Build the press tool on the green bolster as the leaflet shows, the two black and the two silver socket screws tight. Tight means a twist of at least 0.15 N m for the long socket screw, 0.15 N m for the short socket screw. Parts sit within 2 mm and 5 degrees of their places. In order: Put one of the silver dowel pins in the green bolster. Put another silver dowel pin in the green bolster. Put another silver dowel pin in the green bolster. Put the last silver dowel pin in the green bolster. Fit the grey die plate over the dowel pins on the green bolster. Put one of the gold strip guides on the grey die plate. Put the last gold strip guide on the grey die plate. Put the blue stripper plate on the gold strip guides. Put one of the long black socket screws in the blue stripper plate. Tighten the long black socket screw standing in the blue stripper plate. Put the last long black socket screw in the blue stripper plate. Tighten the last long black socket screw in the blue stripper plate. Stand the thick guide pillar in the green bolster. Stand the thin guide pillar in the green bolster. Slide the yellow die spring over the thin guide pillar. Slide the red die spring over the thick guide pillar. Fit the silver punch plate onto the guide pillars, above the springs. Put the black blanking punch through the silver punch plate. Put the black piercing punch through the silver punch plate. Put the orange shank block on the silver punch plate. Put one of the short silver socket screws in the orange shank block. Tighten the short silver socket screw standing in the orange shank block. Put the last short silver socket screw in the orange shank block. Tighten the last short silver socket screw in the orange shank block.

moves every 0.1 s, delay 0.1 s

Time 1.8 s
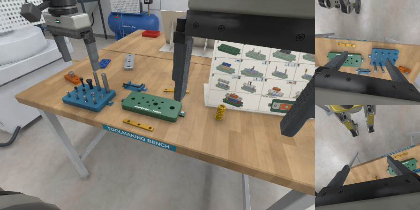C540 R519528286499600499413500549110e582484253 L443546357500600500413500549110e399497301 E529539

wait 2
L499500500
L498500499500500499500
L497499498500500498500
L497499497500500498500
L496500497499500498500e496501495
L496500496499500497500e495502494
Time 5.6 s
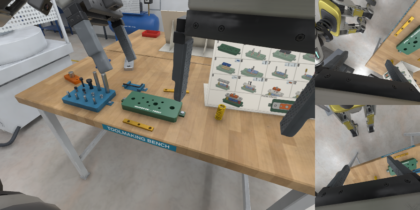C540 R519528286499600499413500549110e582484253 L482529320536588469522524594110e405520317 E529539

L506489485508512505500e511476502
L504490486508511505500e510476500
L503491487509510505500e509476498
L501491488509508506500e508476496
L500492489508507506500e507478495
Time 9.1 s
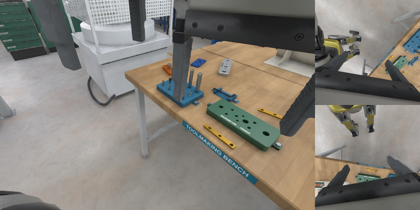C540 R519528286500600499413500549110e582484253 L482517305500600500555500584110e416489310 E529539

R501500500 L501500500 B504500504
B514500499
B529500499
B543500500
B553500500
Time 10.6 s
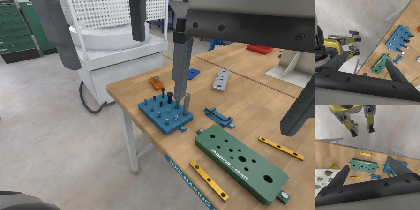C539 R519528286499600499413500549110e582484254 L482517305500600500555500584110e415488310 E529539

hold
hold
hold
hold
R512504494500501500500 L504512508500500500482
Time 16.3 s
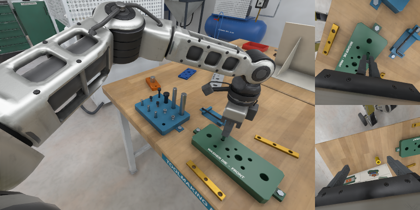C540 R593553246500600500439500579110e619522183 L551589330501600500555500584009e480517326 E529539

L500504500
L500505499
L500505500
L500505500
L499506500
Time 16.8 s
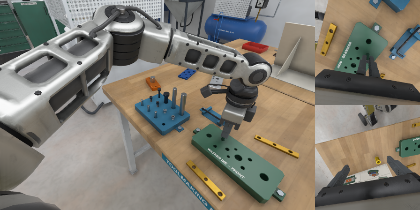C540 R593553246500600500439500579110e619522183 L551591330501600500555499584009e480518326 E529539

L499505500
L499505500
L499506500
L499506500
L499504500
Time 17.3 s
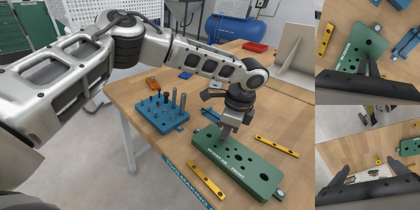C540 R593553246500600500439500579110e619522183 L551594330501600500555499584009e481519327 E529539

hold
hold
L499500500500500501515
hold
L500499500
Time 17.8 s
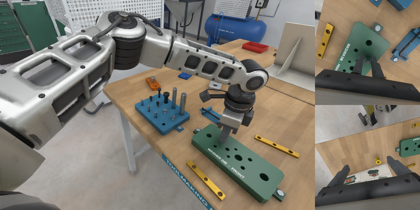C540 R593553246500600500438500579110e619522183 L551595330501600500555500584024e481520327 E529539

hold
hold
hold
L500488500
L498475501
L486469507
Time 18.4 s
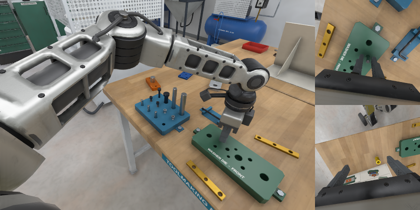C540 R593553246500600500439500579110e619522183 L551593330501600500555500584024e481519326 E529539

L472472514
L459483521e459486509
L450495524e453491509
L446500526e449496507
L446500526
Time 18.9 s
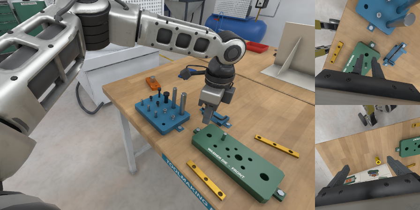C540 R593553246500600500439500579110e619522183 L531581339501600500555500584024e458511331 E529539

L447500526
L447501526501500501500
L448506525e459505496
L453513523e466506495
L471522514
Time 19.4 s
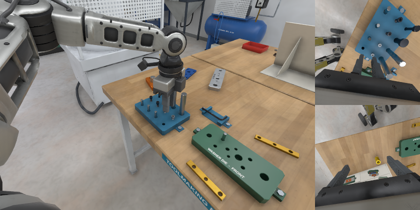C540 R593553246500600500439500579110e619522183 L505582352501600501555499584024e437513331 E529539

L488528506
L497525502
L499518500
L500510500
L501505500
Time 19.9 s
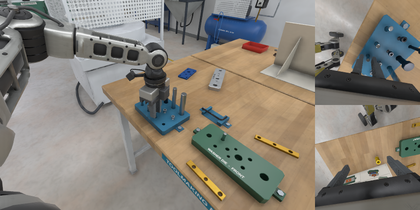C540 R593553246500600500439500579110e619522183 L497594356500600500555499584024e432519330 E529539

hold
hold
hold
L500500501499500500476
hold
L501500501
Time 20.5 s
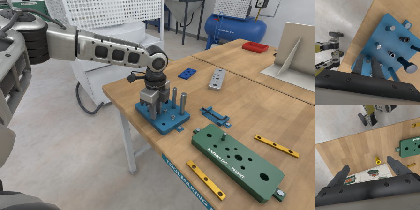C540 R593553246500600500439500579110e619522183 L497596356500600500555500584024e433519331 E529539

hold
L500500500
hold
hold
L500488500
L501476499
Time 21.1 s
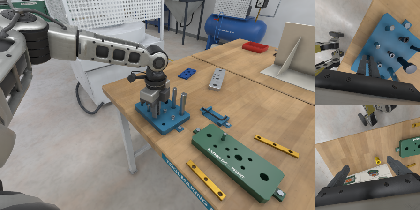C540 R593553246500600500438500579110e619522183 L497595356500600500555500584009e433519331 E529539

L508468494e503484498
L519467488e511482499
L532477480e523486502
L542490472e534492504
L547497469e539494503
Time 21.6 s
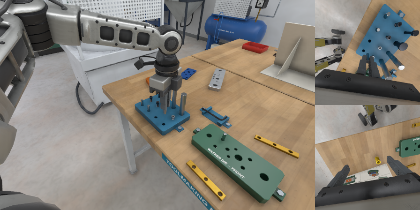C540 R593553246500600500439500579110e619522183 L507581350500600500555500584009e437513330 E529539

L548498469e541495501
L547497469e543496499
L547497469e544496496
L547497469
L547497469
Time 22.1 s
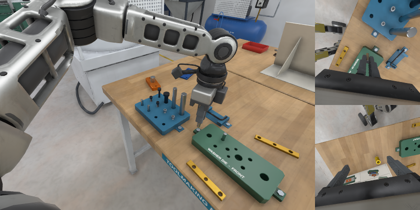C540 R593553246500600500439500579110e619522183 L536579331500600500555500584009e465509329 E529539

L546498469
L546498469e546500483
L546500470e546502480
L543503472e542506479
L529513480
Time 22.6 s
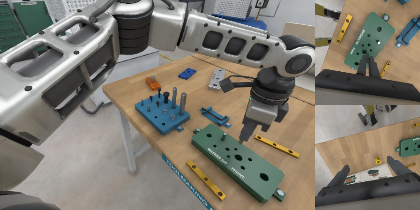C540 R593553246500600500439500579110e619522183 L558579316499600500555500584009e485511322 E529539

L515521490
L506523497
L502518500
L500510500
hold
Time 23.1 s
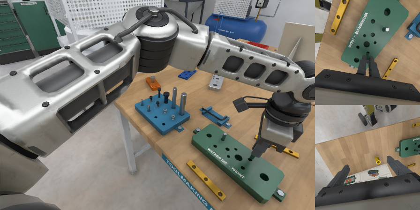C540 R593553246500600500438500579110e619522183 L565589312500600500555500584009e495517318 E529539

hold
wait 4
L500501501
L500502502
L499503502
L499503501
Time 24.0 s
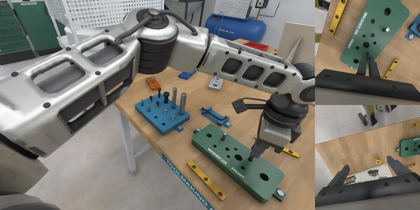C540 R593553246500600500439500579110e619522183 L564590312500600500555500584009e495518318 E529539

L500504500
L500505500
L500505500
R500500500 L499506501
L499506501
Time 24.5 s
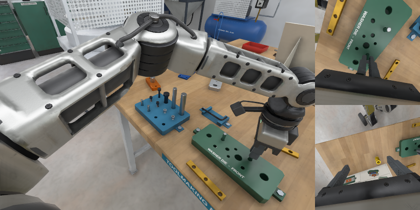C540 R593553246500600500438500579110e619522183 L565592312501600500555500584009e495519319 E529539

L499506501500500500500
L500506501
L500505501
L499504501
hold
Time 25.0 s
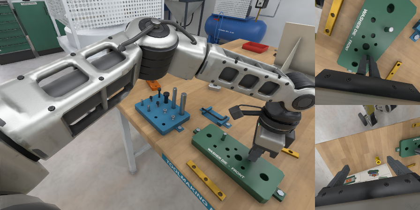C540 R593553246500600500439500579110e619522183 L565594312501600499555500584009e495521319 E529539

hold
hold
L499500501500500500515
hold
hold
hold
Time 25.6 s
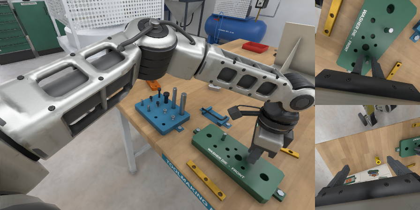C540 R593553246500600500439500579110e619522183 L564595312501600499555500584024e495521319 E529539

hold
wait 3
L501488500
L499476501
L490470507
L478471515
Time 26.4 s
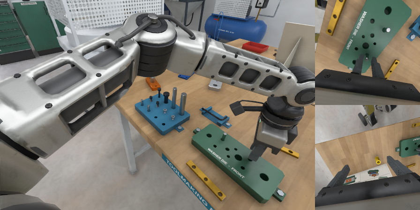C540 R593553246500600500439500579110e619522183 L564590313501600499555500584024e494519319 E529539

L466481524e467484516
L458494530501500501500e460489517
L454500532e456495517
L454501532e455498515
L454500533e455500512
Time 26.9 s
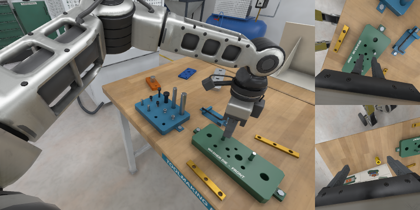C540 R593553246500600500439500579110e619522183 L546581325501600500555499584024e475512327 E529539

L454500533e456500508
L454500533e457500505
L454500532e460502503
L453500532e459502500
L453500533
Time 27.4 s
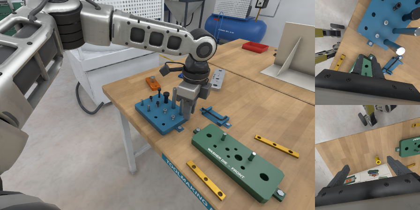C540 R593553246500600500439500579110e619522183 L521582343501600500555500584024e451512332 E529539

L454500533
L455502532
L458508530501500501500e474505495
L463515526
L477521516
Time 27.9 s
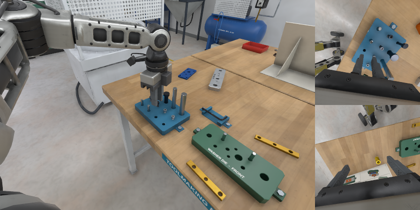C540 R593553246500600500439500579110e619522183 L496583361500600500555500584024e432515330 E529539

L491526506
L499523501
L500517500
L500510500
L501505500
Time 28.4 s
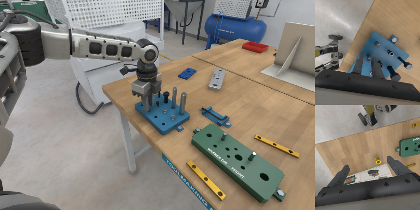C540 R593553246500600500439500579110e619522183 L490594365500600501555500584024e429521330 E529539

L501501500
hold
hold
L500500501499500500476
L500500502
hold
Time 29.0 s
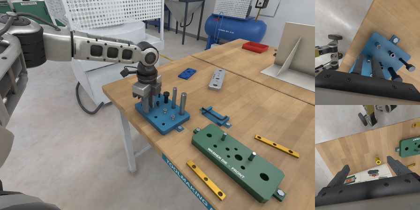C540 R593553246500600500438500579110e619522183 L490595365500600500555500584009e430521330 E529539

hold
hold
L500488500
L502476499
L508468494e502484498
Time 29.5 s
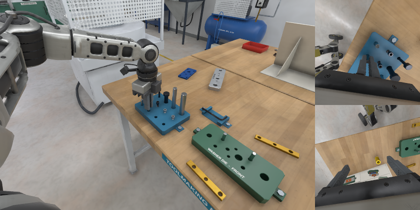C540 R593553246500600500438500579110e619522183 L490592365500600500555500584009e430521330 E529539

L516467487e507482499
L529476478e514486501
L539489470e524491504
L544496466e529493504
L544497465e531493503
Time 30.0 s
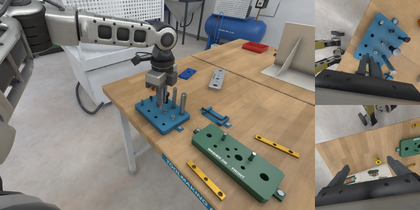C540 R593553246500600500439500579110e619522183 L504580354499600500555500584009e436513330 E529539

L543497466e533494502
L544496466e537496501
L544497466e538494498
L543498466
L543499466500500499500
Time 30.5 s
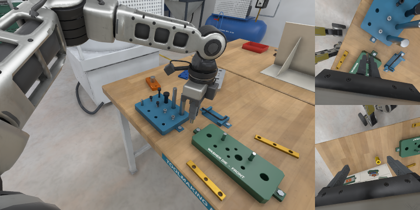C540 R593553246500600500439500579110e619522183 L528579336499600500555500584009e455510331 E529539

L540503469
L527513479
L514521489e516509498
L505522496e508509500
L501517499e503508501
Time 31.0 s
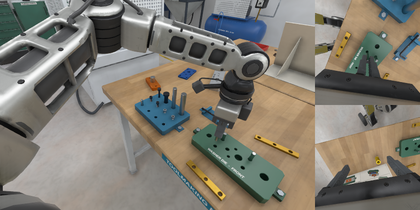C540 R593553246500600500438500579110e619522183 L543585324500600500555500584009e473512328 E529539

L500510500e500505501
hold
L500500500
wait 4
L500501500
L499502500
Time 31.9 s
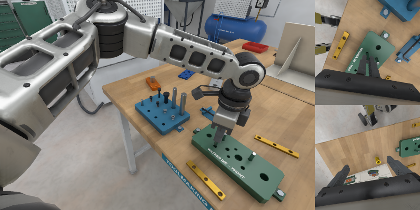C540 R593553246500600500439500579110e619522183 L543589324500600500555500584009e473515329 E529539

L499504500499500500500
L499505500
L500505500
L500505500
L500505500
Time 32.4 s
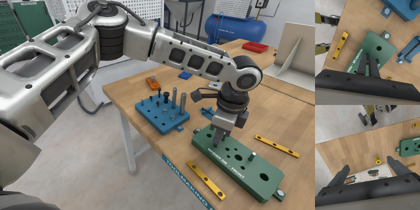C540 R593553246500600500439500579110e619522183 L543591324501600499555500584009e473516329 E529539

L499506500
L499505500
L499505500500500500500
L499506500
L499506500
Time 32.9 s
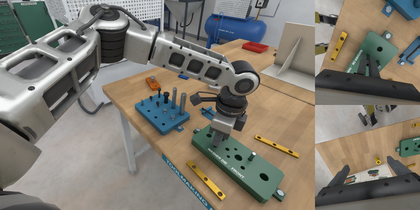C540 R593553246500600500439500579110e619522183 L543594324501600499555500584009e473518329 E529539

L499504500
hold
hold
L499500501500500500515
hold
L500499500
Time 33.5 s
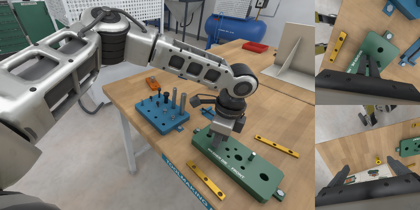C540 R593553246500600500438500579110e619522183 L543595324501600499555500584024e473519329 E529539

hold
hold
hold
L500488500
L498477502
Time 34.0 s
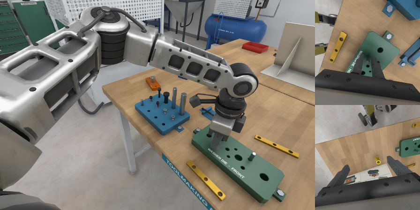C540 R593553246500600500439500579110e619522183 L543595324501600499555500584024e473518329 E529539

L490470508
L480471516
L469482526e468489504
L461494533
L457500536500500501500
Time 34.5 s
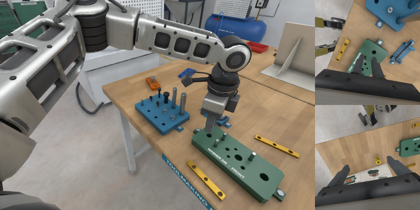C540 R593553246500600500438500579110e619522183 L535581331501600499555500584024e463512331 E529539

L456501537
L457501536e464502500
L457500536e466501498
L457500536501500500500e468503497
L456501536501500501500
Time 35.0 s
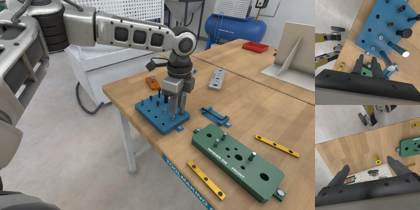C540 R593553246500600500439500579110e619522183 L511581350501600499555500584024e442514331 E529539

L457500536
L458501536
L461508533e483506496
L466516529
L479522518
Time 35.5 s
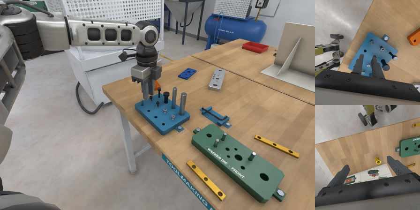C540 R593553246500600500438500579110e619522183 L488583369500600499555500584024e429517329 E529539

L492525507
L499522501
L500517500
L500510500
L500505500
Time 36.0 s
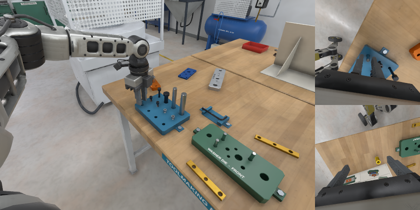C540 R593553246500600500439500579110e619522183 L482594374500600500555500584024e428523330 E529539

L501501500
hold
hold
hold
L500500500501500500476
L501500501
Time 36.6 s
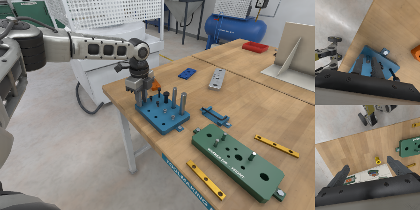C540 R593553246500600500438500579110e619522183 L483596374500600500555500584024e429523330 E529539

hold
hold
hold
L500487500
L501475498e498487498
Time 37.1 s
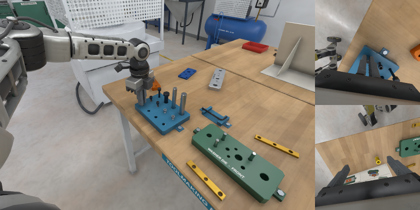C540 R593553246500600500438500579110e619522183 L483595374500600500555500584009e429523330 E529539

L509467491
L520467482
L532478472
L540491464e518490503
L543498460e523491504
